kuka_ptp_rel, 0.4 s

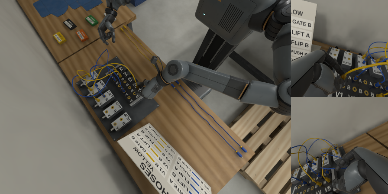R joints 6 103 -23 118 110 -13 65, 568 -328 166, 24 83 -51, 88 -41 -25, 10, tips 17 28 124, 25 65 125, 6 44 75, -13 40 67. L joints 75 58 -86 116 36 -52 145, 613 -6 151, 18 -68 -71, -86 -46 22, 0, tips 16 -36 123, 24 -58 124, 6 -45 63, -14 -42 56. Torso joints 633. Base. Camera 729 240 754, -18 -29 -94, -78 62 -5

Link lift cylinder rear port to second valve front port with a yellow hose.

R: PTP_REL {A1 -18.83, A2 -2.82, A3 20.04, A4 -4.82, A5 23.54, A6 -6.08, A7 -27.91}
L: PTP_REL {A1 -2.01, A2 -8.58, A3 -1.61, A4 -7.17, A5 -4.49, A6 0.28, A7 2.54}
